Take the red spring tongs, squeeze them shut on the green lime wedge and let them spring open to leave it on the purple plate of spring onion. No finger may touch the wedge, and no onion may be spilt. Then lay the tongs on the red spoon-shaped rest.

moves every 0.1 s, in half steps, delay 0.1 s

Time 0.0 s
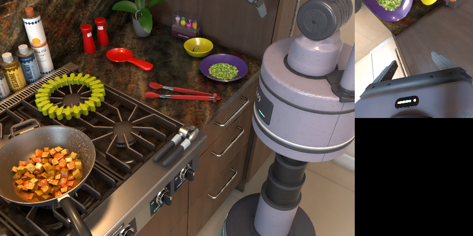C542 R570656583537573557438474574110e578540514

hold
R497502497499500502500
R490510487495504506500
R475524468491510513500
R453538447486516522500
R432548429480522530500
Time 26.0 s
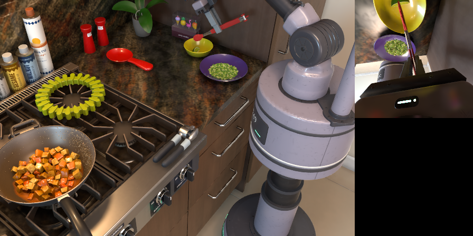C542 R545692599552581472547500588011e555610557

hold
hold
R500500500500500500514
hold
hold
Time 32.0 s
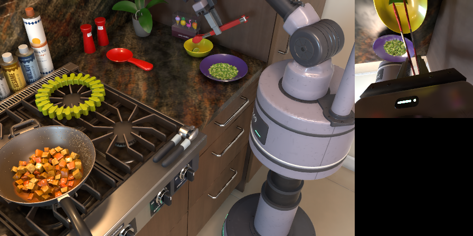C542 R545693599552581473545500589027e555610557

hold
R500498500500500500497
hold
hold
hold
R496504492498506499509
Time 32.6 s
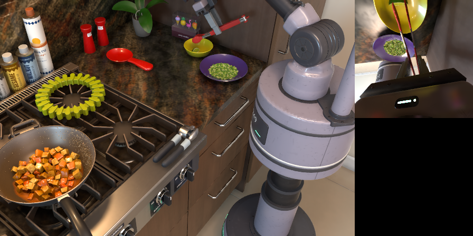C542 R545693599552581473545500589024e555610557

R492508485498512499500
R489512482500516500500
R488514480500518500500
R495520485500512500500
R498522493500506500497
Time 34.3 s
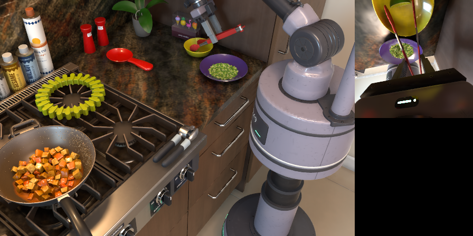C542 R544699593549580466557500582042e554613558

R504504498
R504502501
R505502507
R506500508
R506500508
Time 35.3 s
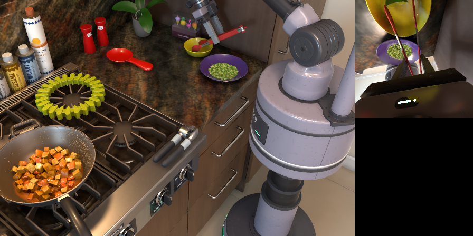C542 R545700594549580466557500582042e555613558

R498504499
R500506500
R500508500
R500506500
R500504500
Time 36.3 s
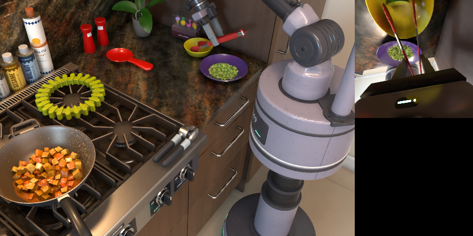C542 R545702594549580466557500582042e554614558

R500492497
R498484496
R498478496
R498474496500500500490
R497472497500500500490
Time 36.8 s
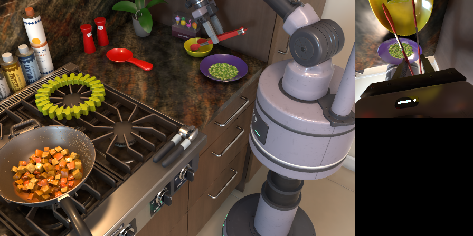C542 R545699593549580466557500582042e555612558

R494474498500500500490
R495480496
R498484496
R500488497500500500490
R500494500500500500490
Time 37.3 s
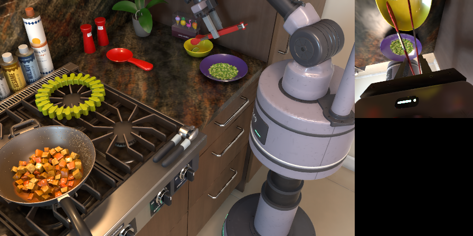C542 R544693592549581466557500582024e555608556

R500498500498500499490
R500500500498500499490
R500500500500500500493
R500500500500500500493
R500498500500500500494
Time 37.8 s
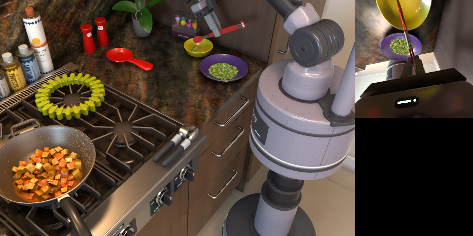C542 R544693592549580466557500582011e555609556

R500500500500500500494
R498500499500500500494
R488504492498502499500
R477508483495506496500
R474514481495506493500
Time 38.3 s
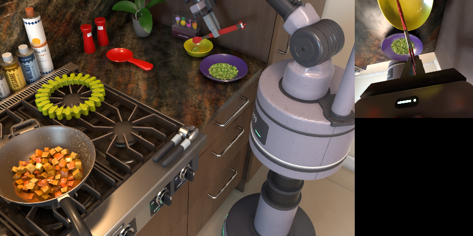C542 R542693591549580465558500581011e554610556

R477520483497506495500
R488522490
R497522497
R500516500
R502508501
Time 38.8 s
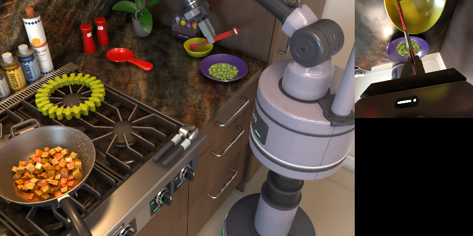C542 R538699588551577461561500579011e551617557

R503504503
R503502505
R505500507
R505498507
hold
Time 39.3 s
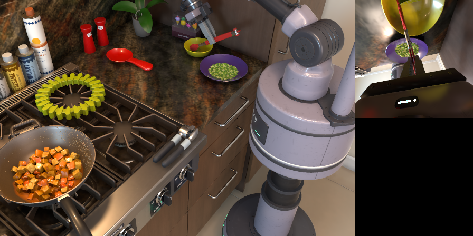C542 R539699590550577461561500579011e551618557

hold
R498494499
R500486497
R503472503
R509464511
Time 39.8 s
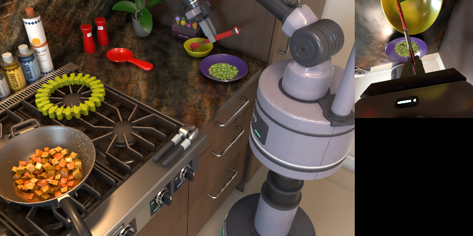C542 R540697590550577462561500579011e551617557

R516470521
R520482525
R514492517
R505498504498500499514
hold
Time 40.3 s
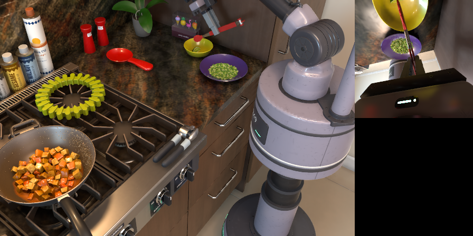C542 R543692594550577461561500579011e554616559

hold
hold
hold
hold
R502512504500496500507
R504526508500492500500
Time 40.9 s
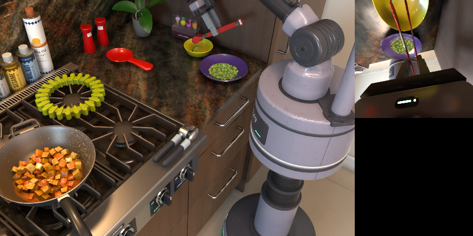C542 R543692594551577461561500579033e554617559

R502528504
R500522500
R500512500
R502504501500498500508
R500500500
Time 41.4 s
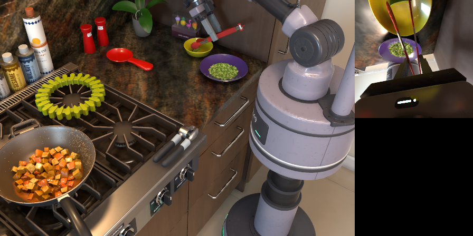C542 R544698595552577463558501582042e553620560

hold
hold
hold
R503506500
R504512498
R505512497
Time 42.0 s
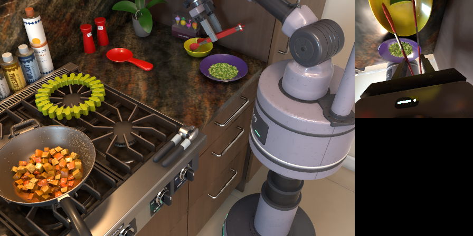C542 R544698595552577463558501582042e553620560

R504510495
R504508495
R504506498
hold
R500500500
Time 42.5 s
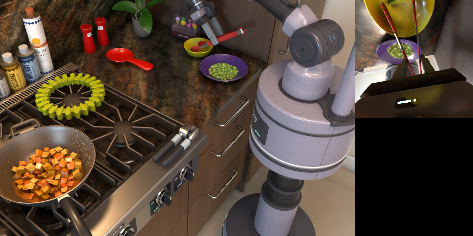C542 R545701594552577463558501582042e553619560

hold
hold
R503500500
R504502501
R504504501
hold
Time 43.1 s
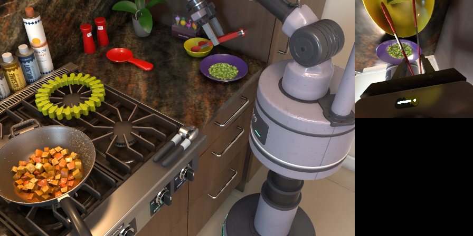C542 R545702594552577463558501582042e553619560

R500502500
hold
hold
hold
R500498500500500500497
hold
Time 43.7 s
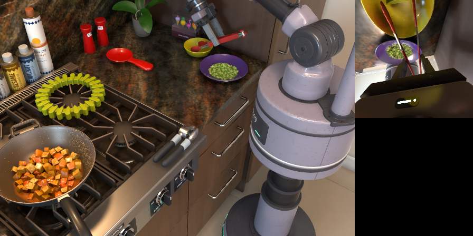C542 R546702594552577463558501582042e553619560

hold
R500500500501500498497
hold
R500500500500500500500
hold
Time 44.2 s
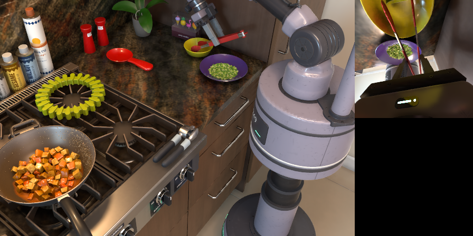C542 R546702594552577463558500582039e553619560

hold
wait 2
R500496500
R500492500
R500490500
R500488500
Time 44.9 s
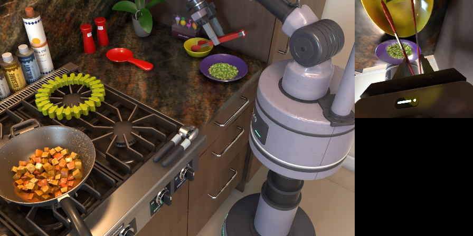C542 R546701594552577463558500582038e553619560

R500486500500500500497
R500486500
R500488500
R500492500
R500496500500500500497
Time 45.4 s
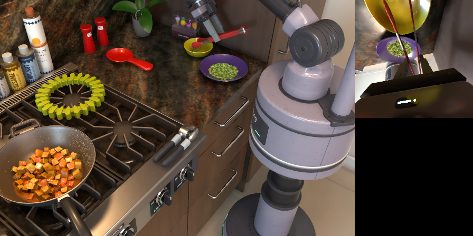C542 R546698594552577463558500582035e554617559

hold
hold
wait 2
R500492500500500500468
R500482500
R500466500
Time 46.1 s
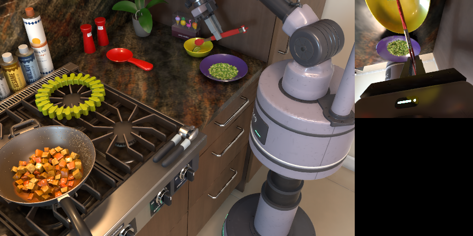C542 R546696594552577463558500582012e554616559

R497454495
R484458473503496505500
R469470450507492514500
R456494428510490519500
R450518420510490522500
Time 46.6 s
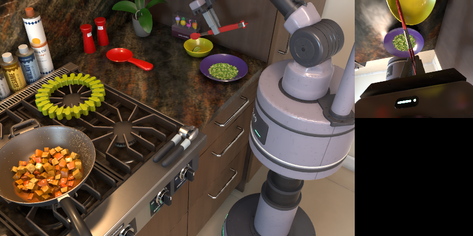C542 R540688584548583470553500585011e554599549

R445530419511490525500
R444530418511490525500
R445528416511490525500
R445528416511490525500
R445530416511490525500
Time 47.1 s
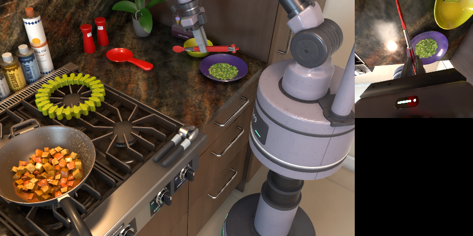C542 R527696564533593483544501590011e553586536

R447530418511490525500
R448534422509490523500
R453540431509490521500
R466552453505492515500
R481560473502496510500
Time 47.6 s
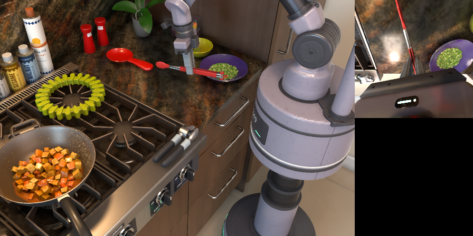C542 R514706543516599495535500594011e550580522

R491562489
R497558497
R500548500
R500536503
R500520503502500501500
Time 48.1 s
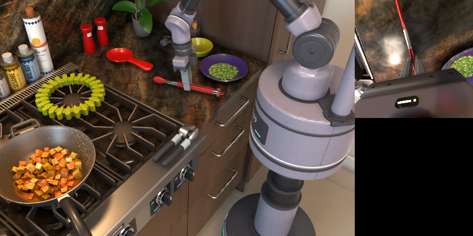C542 R512721541513599495534500594011e543587523

R500506500502500501540
R500500500500500500540
R500500500500500500540
R500500500500500500540
R500498500500500500524
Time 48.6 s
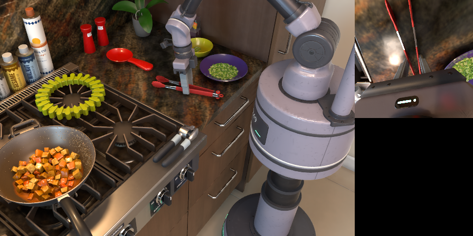C542 R512723541513599495534500594044e542589524

hold
hold
hold
hold
hold
R500502500500500503500
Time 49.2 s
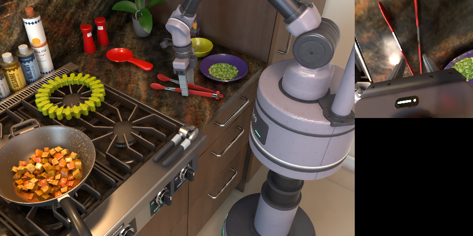C542 R512723541513599495534500594056e542589524

R496504502505500515500
R493504502509500523500
R496502502509500518500
R500502500
hold
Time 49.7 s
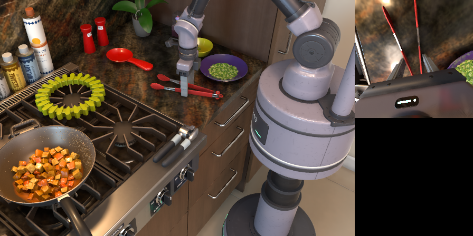C542 R511724541500600500534500594056e545586523

hold
R500500500
hold
R500500500499500502460
R500500500499500502460
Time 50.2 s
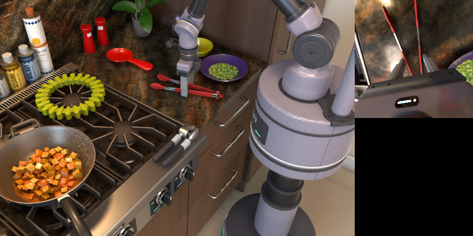C542 R511724541500600500534500594056e545586523

R500500500500500500460
hold
R500500500500500500490
R500500500500500500491
R500500500500500500490
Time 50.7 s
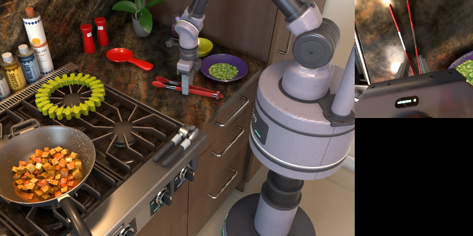C542 R511724541500600500535500594031e545586523

R500500500500498500490
R500500500500500500490
R500500500500500500494
R500500500500500500490
R500500500500500500490
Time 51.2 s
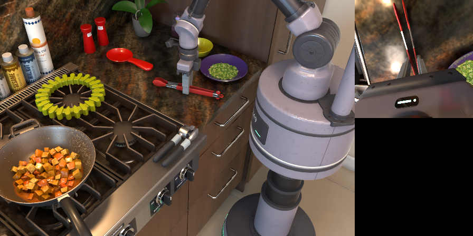C542 R511724541500600500534500594014e545586523

R500500500500500500494
R500500500500500500494
R500500500500500500494
R500500500500500500494
R500500500500500500494
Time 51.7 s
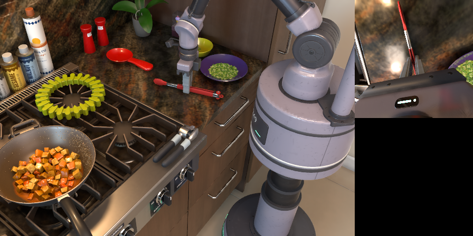C542 R511724541500600500534500594011e545586523

R500500500500500500494
R500500500500500500495
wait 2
R500480500
R502460501
R502440504
R504428511500502497500
R508424531497506495500
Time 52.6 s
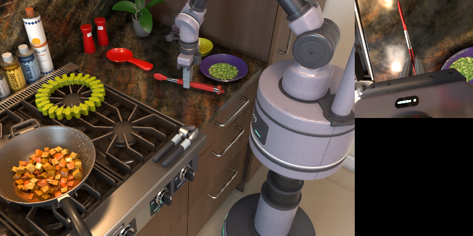C542 R511714542499600500534500594011e551578520

R514430551496510492500
R517444570496514489500
R519458579495516488500
R519468576495514488500
R517474570498512490500
